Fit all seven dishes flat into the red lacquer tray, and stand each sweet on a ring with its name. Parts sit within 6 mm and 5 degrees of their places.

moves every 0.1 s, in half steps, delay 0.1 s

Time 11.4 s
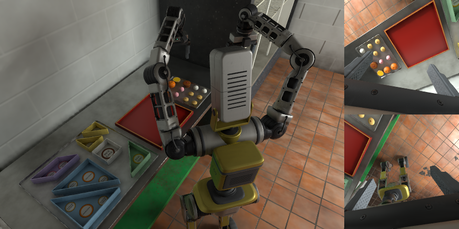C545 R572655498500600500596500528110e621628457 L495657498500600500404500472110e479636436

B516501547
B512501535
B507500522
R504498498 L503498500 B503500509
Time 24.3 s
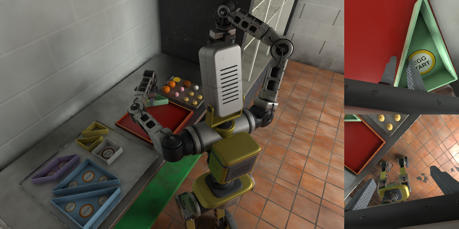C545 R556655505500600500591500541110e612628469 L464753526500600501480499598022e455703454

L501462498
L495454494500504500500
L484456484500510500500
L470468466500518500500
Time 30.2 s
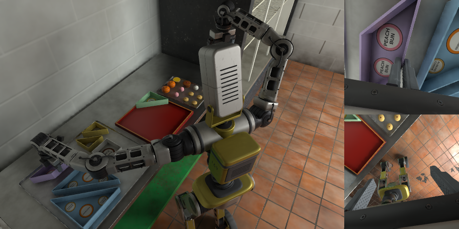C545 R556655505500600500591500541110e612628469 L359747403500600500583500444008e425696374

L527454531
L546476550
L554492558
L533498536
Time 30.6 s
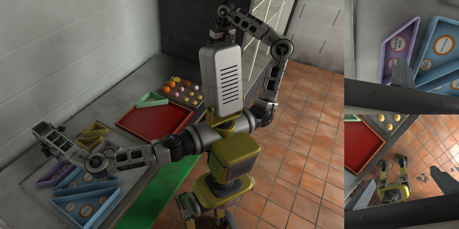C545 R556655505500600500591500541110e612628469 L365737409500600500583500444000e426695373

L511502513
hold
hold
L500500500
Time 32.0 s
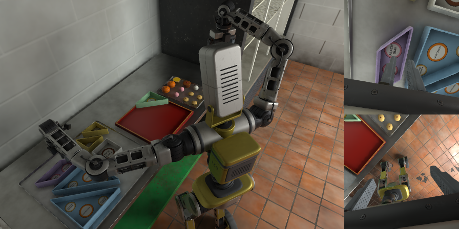C545 R556655505500600500591500541110e612628469 L368738410500600500584500446022e426694370

L486532441500494500500
L492536470
L497538490
L500538497
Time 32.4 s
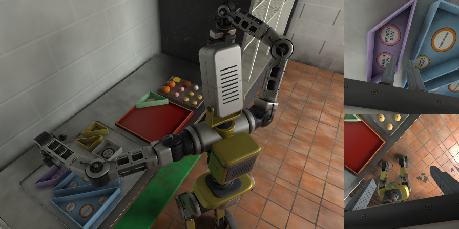C545 R556655505500600500591500541110e612628469 L366746400500600500586500449022e428694365

L500536500
L500532500
L500526500
L500518500
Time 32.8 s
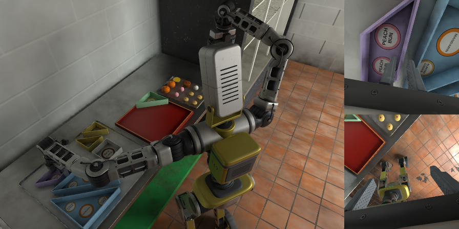C545 R556655505500600500591500541110e612628469 L366752400500600500586500449022e428694365

L500512500
L500506500
L500502500
L500500500500498500478
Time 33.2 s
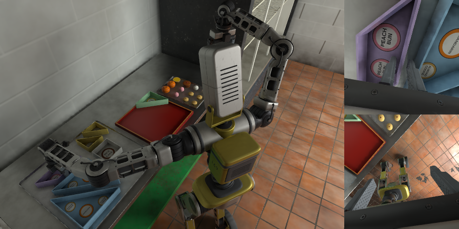C545 R556655505500600500591500541110e612628469 L365754399500600500586500449022e428694365

hold
L500500500500500500500
hold
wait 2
L500494500
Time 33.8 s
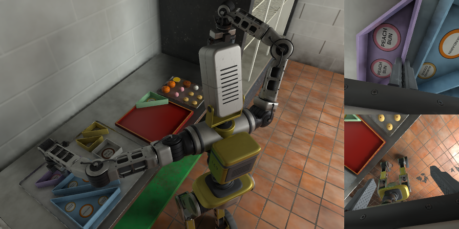C545 R556655505500600500591500541110e612628469 L365754399500600500586500449003e428694365

L500484500
L500462500
L502440501
L504428505
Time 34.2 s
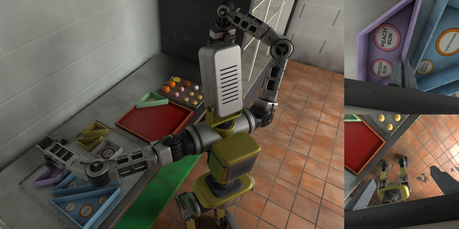C545 R556655505500600500591500541110e612628469 L366747400500600500586500449003e428694365

L510434514
L526454533
L542474552
L558490571500502500500
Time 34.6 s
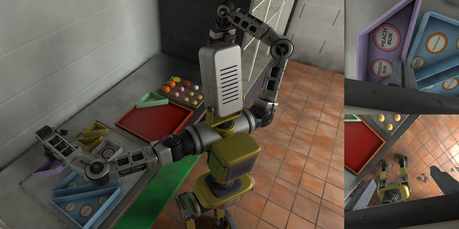C545 R556655505500600500591500541110e612628469 L369737404500600500586500449003e428693365

L568496583
L572500588
L574500589500502500500
L574500589
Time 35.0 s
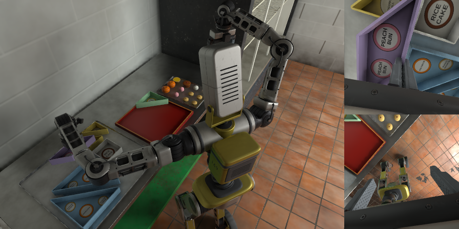C545 R556655505500600500591500541110e612628469 L386737424500600499586500448003e427694367

L574498589501502498500
L574500589
L574500589502502501500e486512551
L574498589502502501500e485506558
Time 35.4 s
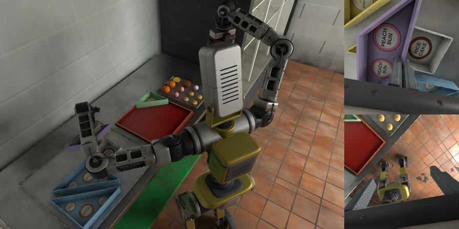C545 R556655505500600500591500541110e612628469 L401737443500600499585500447003e425697377

L574498589
L572500588500502500500
L572500588
L573498591501502498500
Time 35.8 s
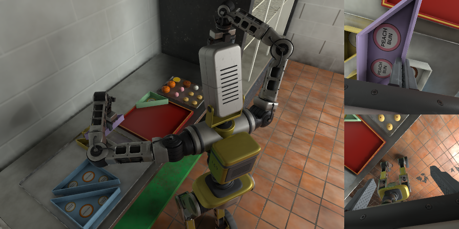C545 R556655505500600500591500541110e612628469 L415737460500600499584500446003e423698388

L574500589501502498500
L574502589
L572504588502502501500
L572508588
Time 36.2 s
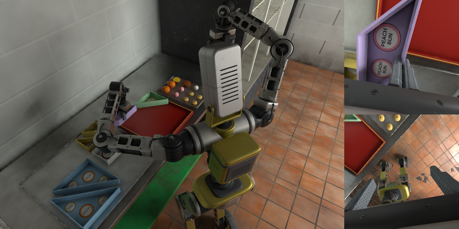C545 R556655505500600500591500541110e612628469 L431737479500600499584499446003e424701408

L569512586500502500500
L562514576500502500500
L550510560
L532506538
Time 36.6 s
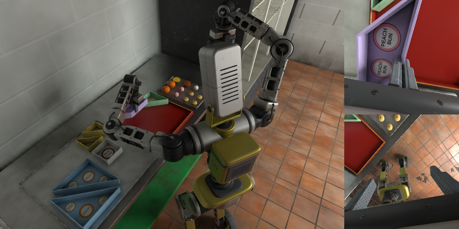C545 R556655505500600500591500541110e612628469 L446740498500600499583499444003e432702429

L516502519
L505502506
L500500503
hold
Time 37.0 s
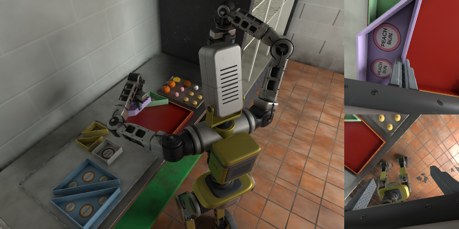C545 R556655505500600500591500541110e612628469 L448740500500600499583499444003e434702432

hold
L500508500
L500516500502500501500
L498522499
L500522500
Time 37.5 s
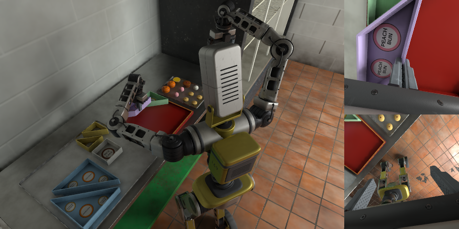C545 R556655505500600500591500541110e612628469 L448742500500600499583500444003e434703432

L499524502
L499526502
L499526502
L500524500
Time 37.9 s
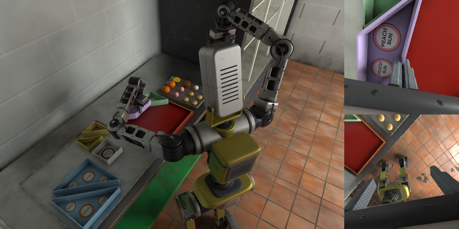C545 R556655505500600500591500541110e612628469 L448748500500600500583500444003e434705431

L499520502
L499516502
L499512502
L500508500
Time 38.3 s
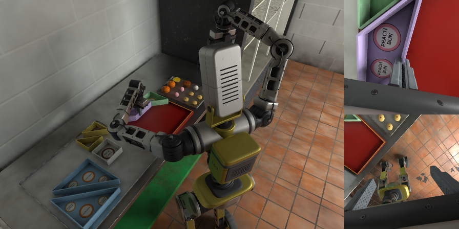C545 R556655505500600500591500541110e612628469 L447753501500600500583500444003e434708431

hold
hold
L500502500500500500519
hold
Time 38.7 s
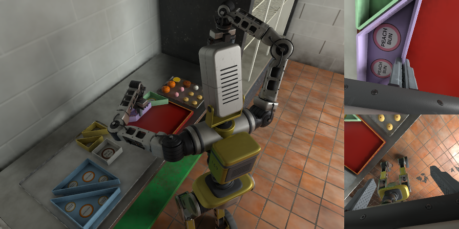C545 R556655505500600500591500541110e612628469 L447753501500600500583500444003e434708431

hold
hold
hold
L500494500
L500486500
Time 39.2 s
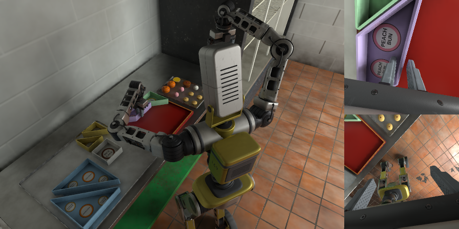C545 R556655505500600500591500541110e612628469 L447753501500600500583500444022e434708431

L498470499
L497456498
L488452489
L476462475
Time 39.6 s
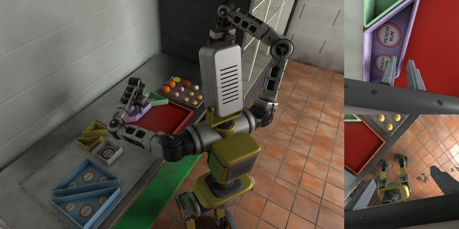C545 R556655505500600500591500541110e612628469 L447746500500600500583500444022e434705431

L455476456
L439490437
L427498426
L424502421
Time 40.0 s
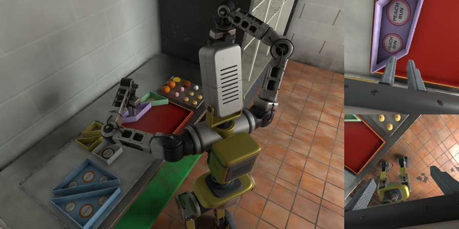C545 R556655505500600500591500541110e612628469 L436742490500600500583500444022e429703422

L421500422
L419500420
L420500419
L420500419
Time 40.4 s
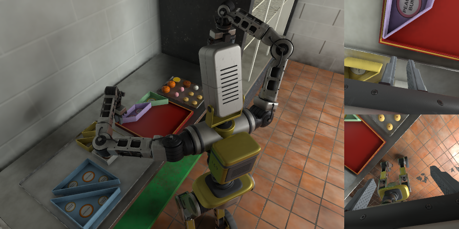C545 R556655505500600500591500541110e612628469 L420742473500600500583500444022e424702404

L422502420
L421506422
L422512423
L426516425
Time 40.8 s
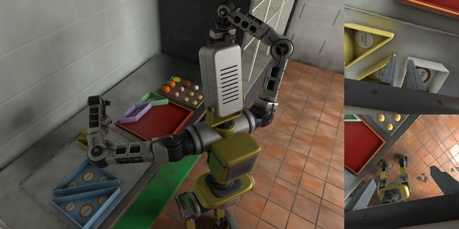C545 R556655505500600500591500541110e612628469 L403743456500600500583500444022e423700389

L441516438
L455514456
L476510475
L490506490
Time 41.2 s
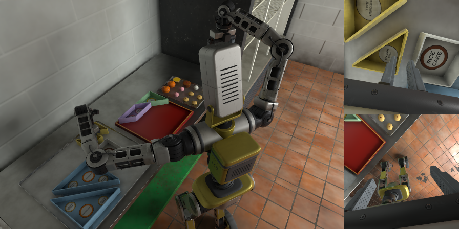C545 R556655505500600500591500541110e612628469 L391746444500600500583500444022e424699380

L497504498
hold
hold
hold
L502510501
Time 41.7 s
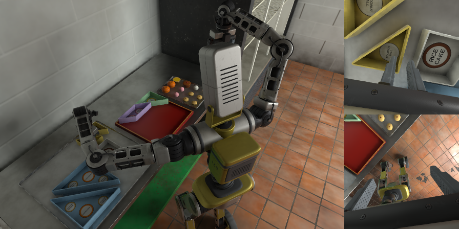C545 R556655505500600500591500541110e612628469 L390747443500600500583500444022e424699380

L500522500
L500528500
L500528500
L500524500
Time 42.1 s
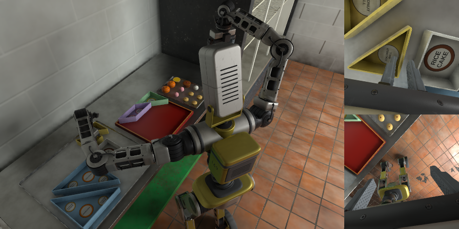C545 R556655505500600500591500541110e612628469 L390752443500600500583500444022e424699379

L500516500
L500508500
hold
hold
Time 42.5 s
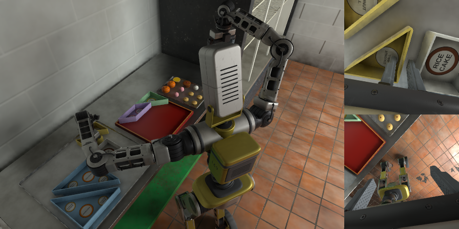C545 R556655505500600500591500541110e612628469 L390754443500600500583500444022e424700379

L500500500500502500478
hold
hold
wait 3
L500494500
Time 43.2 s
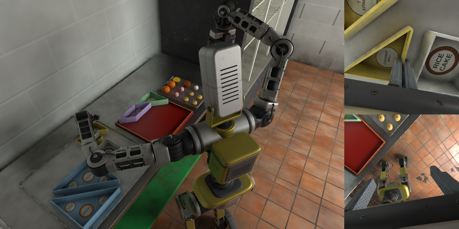C545 R556655505500600500591500541110e612628469 L390754443500600500583500444002e424700379

L500484500
L500464500
L500444500
L503432502500498500500
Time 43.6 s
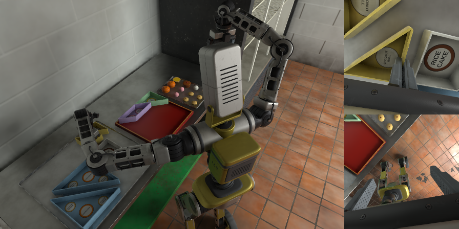C545 R556655505500600500591500541110e612628469 L390747443500600500583500444002e424699380

L510434510500496500500
L528452523500492500500
L547472538500488500500
L565488554500482500500e495496528
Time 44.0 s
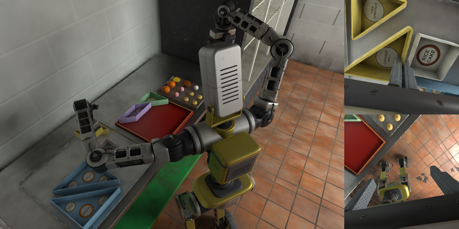C545 R556655505500600500591500541110e612628469 L395737446500600500585500447002e424698382

L578496563500478500500
L585500568500474500500
L588502570500474500500
L587500571500476500500
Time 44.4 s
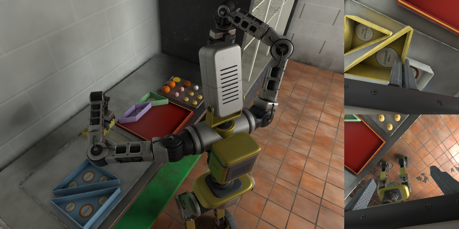C545 R556655505500600500591500541110e612628469 L411737460499600500593500462002e423698389

L585500570500476500500
L586500569501474498500
L588500570501474498500
L588498570500474500500e516496578
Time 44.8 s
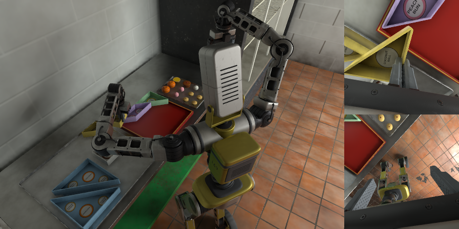C545 R556655505500600500591500541110e612628469 L430737475500600500598500480002e424701404

L587500571500474500500e520488578
L585502570502474501500e526492580
L586506569502476501500e534500583
L586510569500476500500e539504579
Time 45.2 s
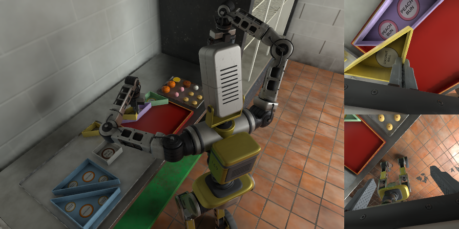C545 R556655505500600500591500541110e612628469 L448737490499600500600501499002e428700421

L583514566500476500500
L571512558500478500500
L558510546502484501500
L535506530503490500500
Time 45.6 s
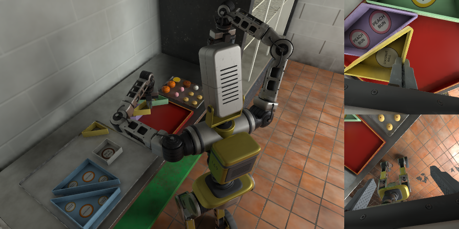C545 R556655505500600500591500541110e612628469 L465740503500600499599501515002e437700437

L518504516
L507500505500498500500
hold
hold
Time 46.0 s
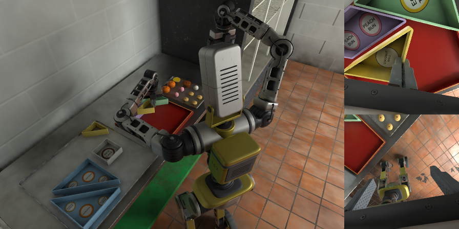C545 R556655505500600500591500541110e612628469 L468741506500600499598501519002e441701442

hold
L498508499
L499516502
L499522502
L500524500
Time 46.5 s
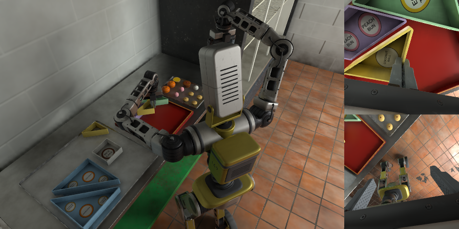C545 R556655505500600500591500541110e612628469 L468743506500600500598500519002e441701441

L498526499
L497526500
L496526502
L499524502
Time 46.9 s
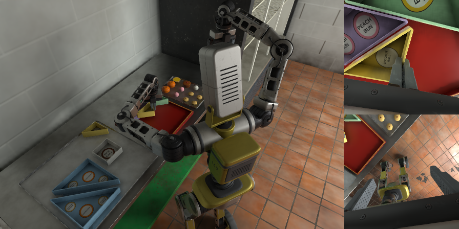C545 R556655505500600500591500541110e612628469 L468749506500600499598501519002e441704441

L499520502
L500518500
L500514500
L500508500
